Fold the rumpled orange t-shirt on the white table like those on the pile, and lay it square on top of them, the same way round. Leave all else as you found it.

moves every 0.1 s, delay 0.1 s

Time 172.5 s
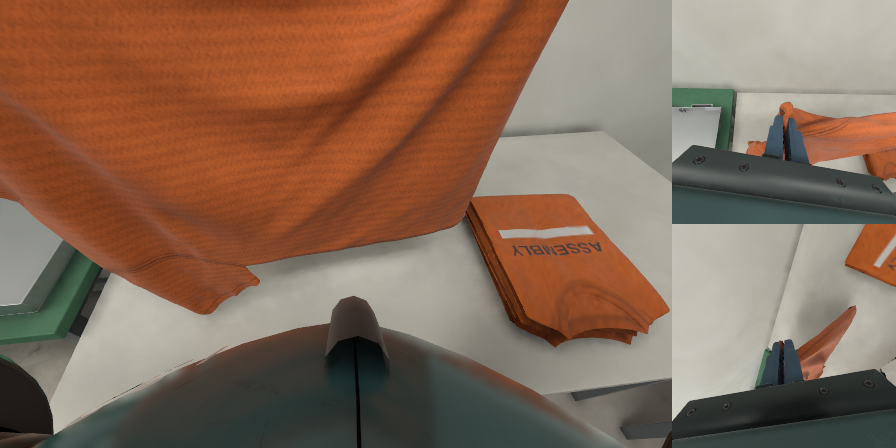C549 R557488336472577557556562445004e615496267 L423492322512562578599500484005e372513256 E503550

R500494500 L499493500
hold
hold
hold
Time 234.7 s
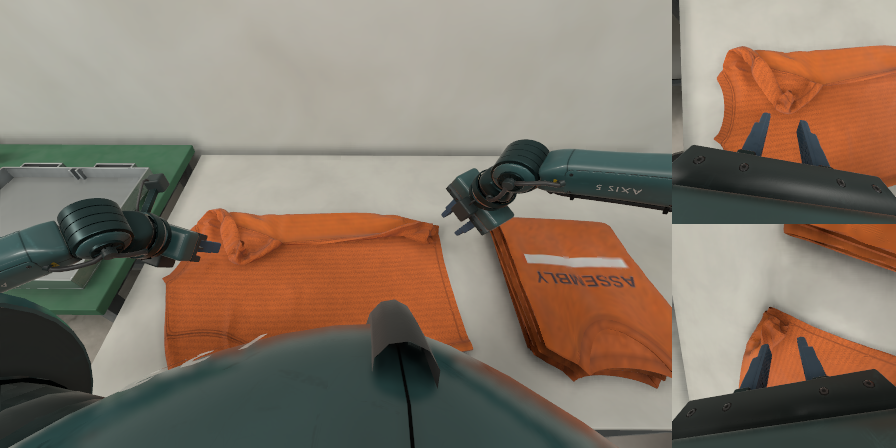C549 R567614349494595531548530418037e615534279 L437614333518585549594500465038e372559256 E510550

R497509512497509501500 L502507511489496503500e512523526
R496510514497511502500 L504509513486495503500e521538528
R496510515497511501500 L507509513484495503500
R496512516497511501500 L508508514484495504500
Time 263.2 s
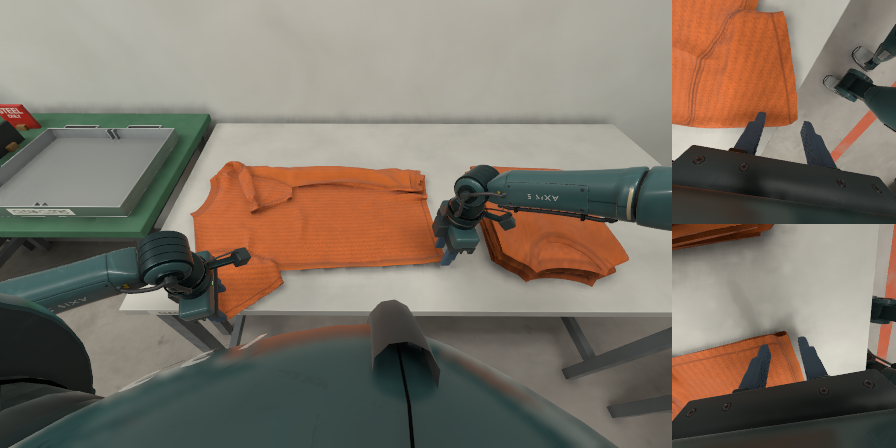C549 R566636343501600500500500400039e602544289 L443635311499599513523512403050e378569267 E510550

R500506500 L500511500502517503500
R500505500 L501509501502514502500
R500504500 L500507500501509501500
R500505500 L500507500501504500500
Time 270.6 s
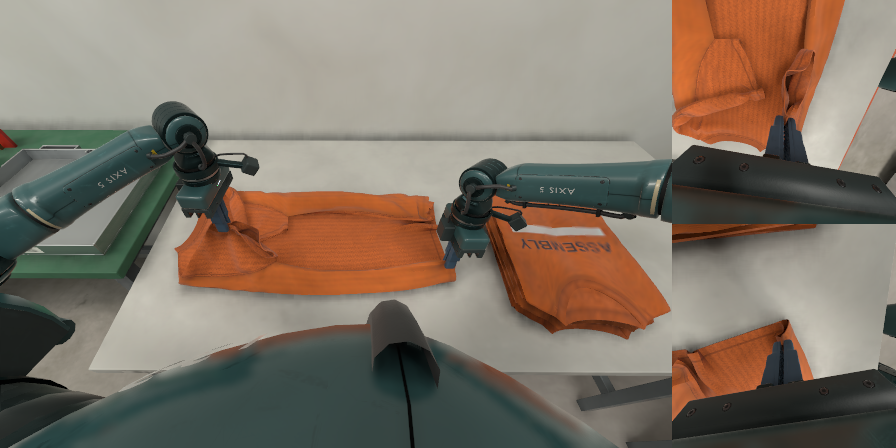C549 R565630332500599486499486401003e605540287 L445610341500600494491494401004e391567293 E510550

R500500487 B513502500
R500499487 B512502500
R500499488 B511502500
R500500490 B510502500
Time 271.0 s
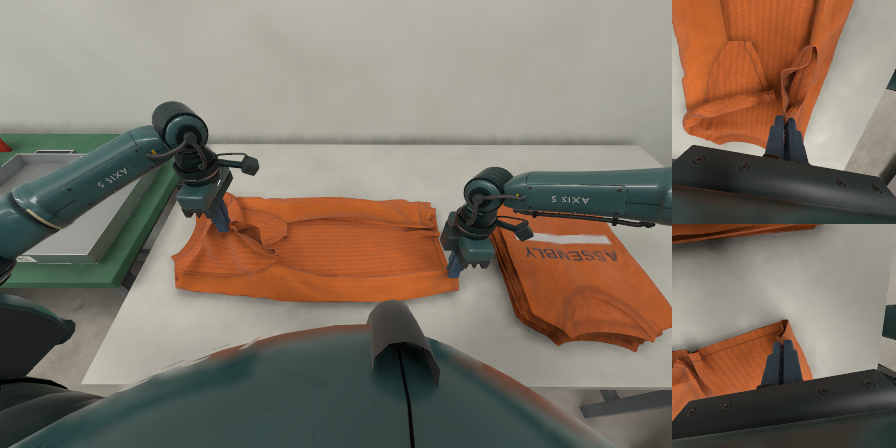C549 R565630326500599485499485401003e608539285 L445610341500600494491494401004e391567293 E510550

R500500492 B509501500
R500500493 B507501500
R500500494 B506501500
R500500495 B505501500
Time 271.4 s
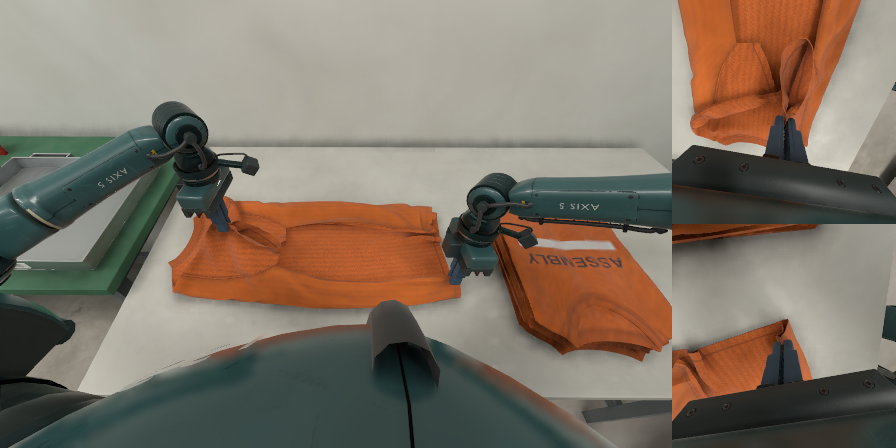C549 R565630322500599485499485401003e610538283 L445610341500600494491494401004e391567293 E510550

R500500497
hold
hold
R500500499
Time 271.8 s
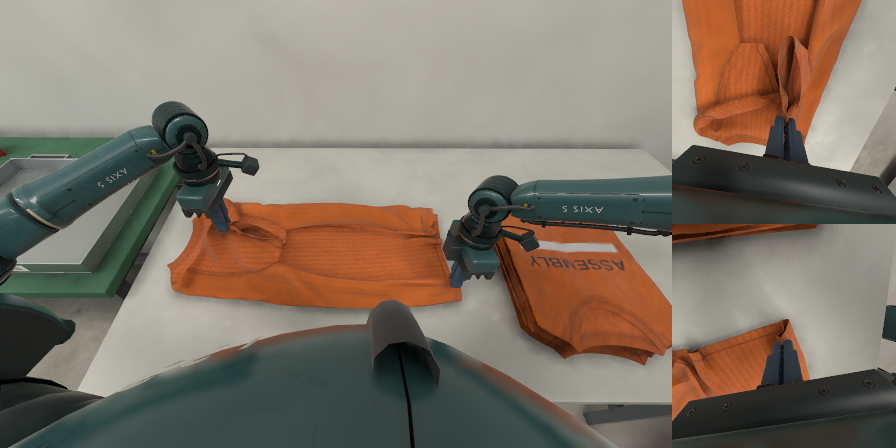C549 R565630321500599485499485401003e611538283 L445610341500600494491494401004e391567293 E510550

hold
hold
hold
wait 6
R500501505498500500500 L500505506499500500500
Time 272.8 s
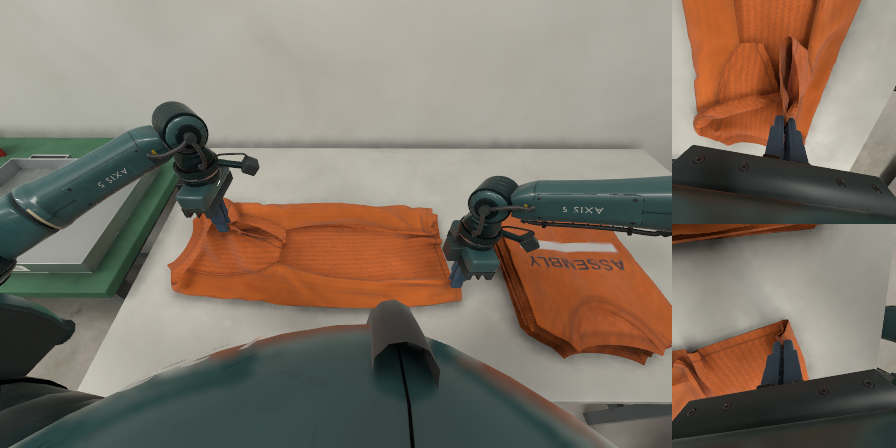C549 R565630321500599485499485401003e611538283 L445610341500600494491494401004e391567293 E510550

R500502511496500500500 L500510513497500500500
R500504516493500500500 L499517519495500500500
R501505518491500500500 L499521522495500500500
R501507517491500500500 L499524521494500500500
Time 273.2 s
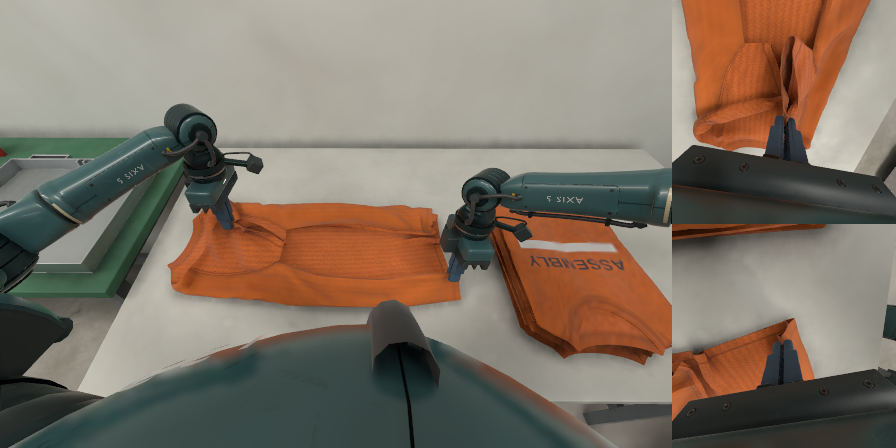C549 R565631326500598478499478402003e607540286 L444615347500599489491489401004e395568296 E510550

R501508516491500499500 L500526520493500500500
R501510514491499499500 L500529518493500500500
R501511513491499500500 L500529516494500500500
R501510509493500500500 L500523511495500500500
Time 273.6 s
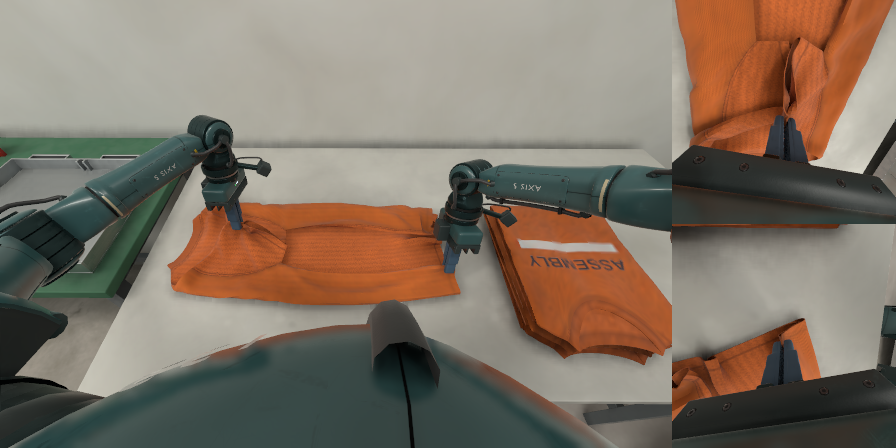C549 R566634332500594465500465406003e597547292 L444627355500598479491479403004e404572302 E510550

R501507506495500500500 L500516507496500500500
L500508503
R500501501
hold
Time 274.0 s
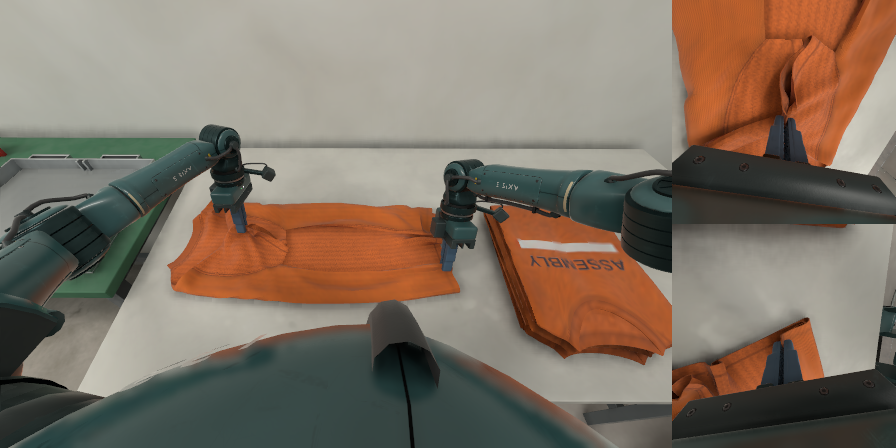C549 R566637334500591459500459409003e590552295 L444633358500597474491474404004e411573305 E510550

hold
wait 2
R501500503 L499501502499500500500
R501501507499500500500 L498502505
R501502511 L497503508498500500500
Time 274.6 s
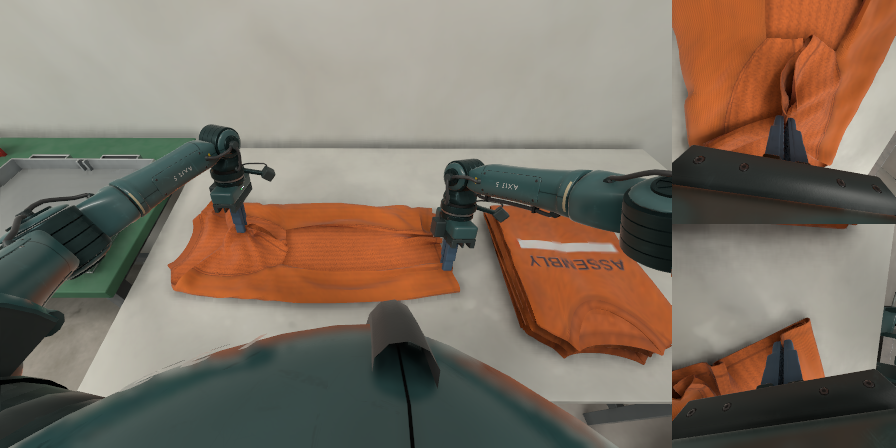C549 R566637336500591459500459409003e589552295 L444633358500596474491474404004e411573306 E510550

R502502513498500499500 L496504510498500500500
R503502514498501499500 L496504511497500500500
R502503514 L497504510
R502502512499500500500 L498503508498500500500
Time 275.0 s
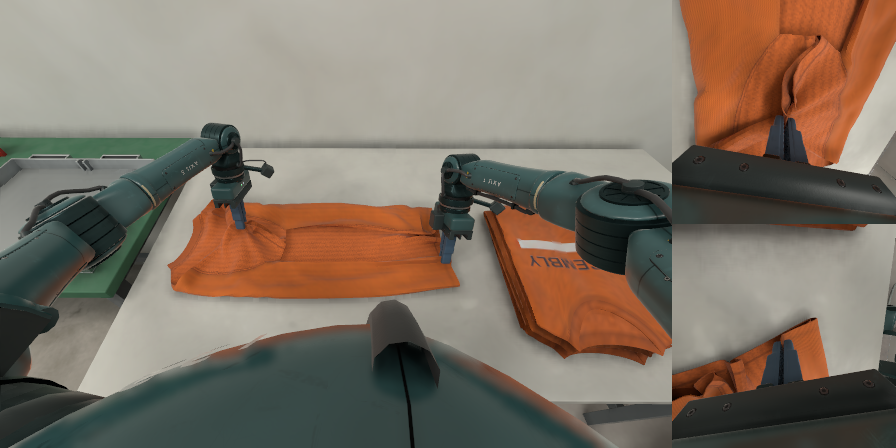C549 R567637341500590457499457410003e581556297 L442635362500595470491470405004e415572309 E510550

R501501507 L498503505
R500501503 L498501503
hold
hold
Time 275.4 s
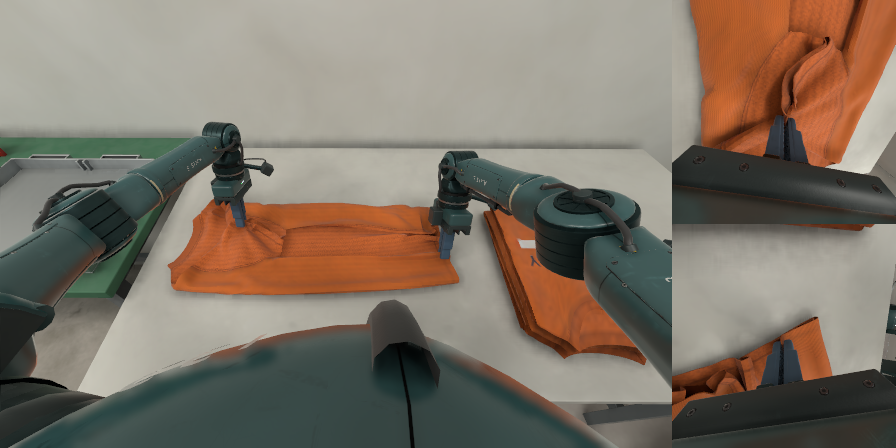C549 R567638344500590457499457410003e571561298 L442635364500595469491469405004e419571311 E510550

hold
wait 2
R501501500 L500502504
R501502500 L499505507
R500504500501500500500 L499505509500501500500
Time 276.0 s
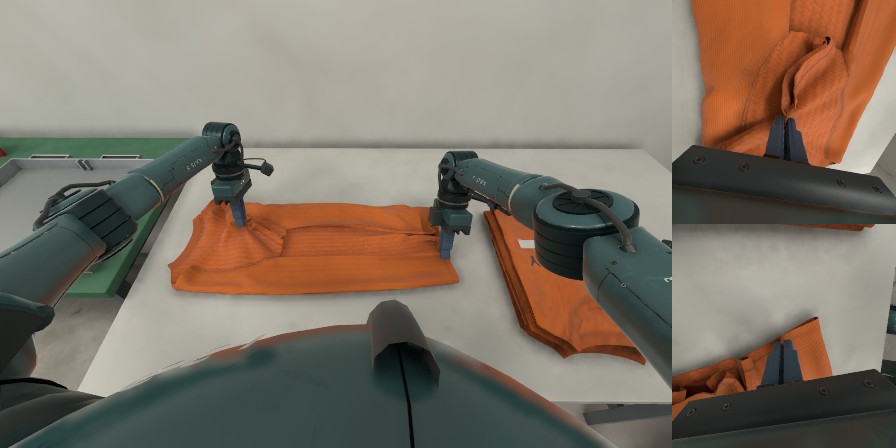C549 R567638344500590457499457410003e571561298 L442635364500595469491469405004e420571311 E510550

R500503500501500500515 L498504509500501500514
R500501501 L499502506
R500499503500500500515 L500499504500500500513
R500500504 L500497505
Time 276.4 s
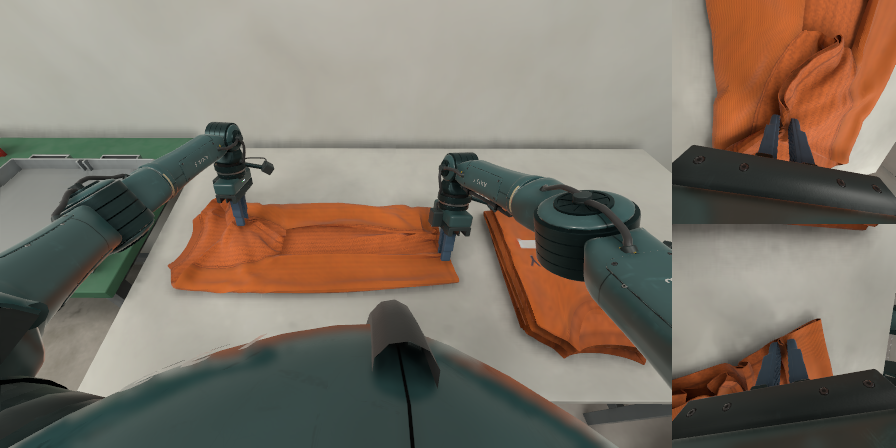C549 R567639344500590457499457410016e571561298 L441637368500595469490469405018e425569314 E510550

R500500504e477508498 L500497507501500500500
R500499507503500500500e499498501 L500497510503500500500
R500497509507499500500 L500495512505500500503
R500492512510500500500 L500491513508499501500
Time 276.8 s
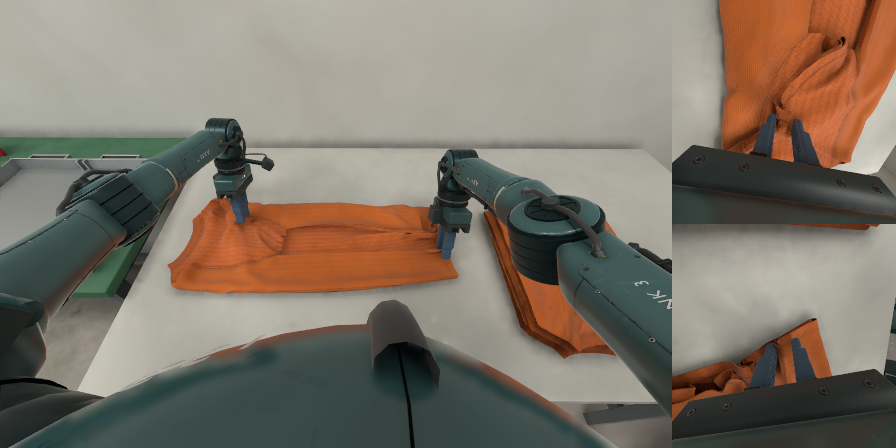C549 R567638346500591459499459409022e566562298 L441636371500596470490471405023e427568315 E510550

R499488513512500500506 L498487512510499501503
R497482514514500500500 L495483507510497500500
R496477512514500501509 L492478503510496500503
R495470510514500501500 L491473500509495501500
